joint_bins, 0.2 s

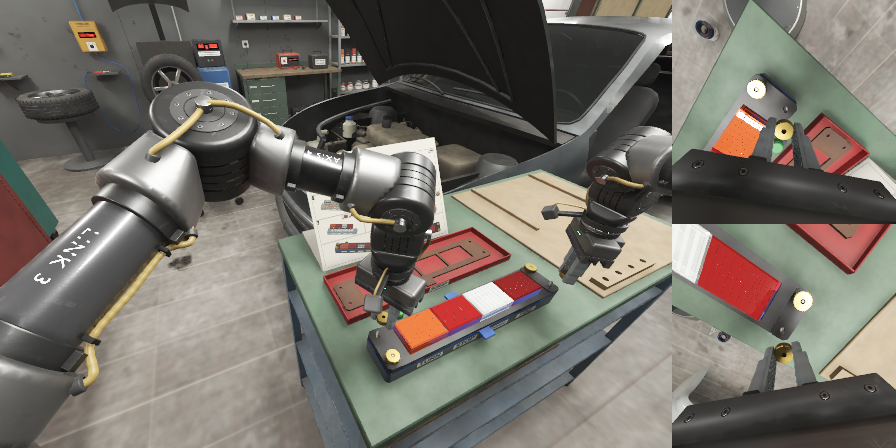R joints 111 30 -138 57 -68 35 -141, 638 -447 97, -1 0 -100, 97 -23 -1, 23. L joints 109 -7 -107 90 -70 19 154, 477 -40 95, -1 0 -100, 55 84 0, 23. Torso joints 764. Base. Camera 139 10 555, 80 10 -59, 12 -99 0

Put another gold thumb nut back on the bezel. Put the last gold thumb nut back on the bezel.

125 125 123 124 135 132 111 1 127 127 127 126 128 128 127 0 128 128 128 128
